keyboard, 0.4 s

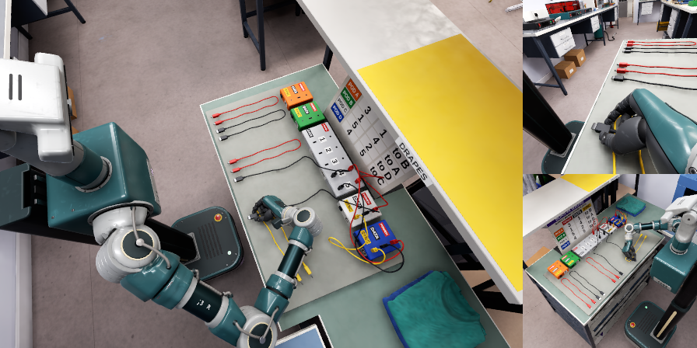R -65 877 201, -63 75 -20, -31 -1 95, 3, tips 16 33 124, 16 60 127, 6 44 68, -10 40 60, -21 40 54. Base. Camera 1723, -5 92 38, 100 5 0

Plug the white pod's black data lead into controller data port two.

> d2 r16 w2 e2 l2 x3 thumb 0 -1 0 index 0 2 0 middle 0 0 -2 ring 0 0 -1 little 0 0 -1
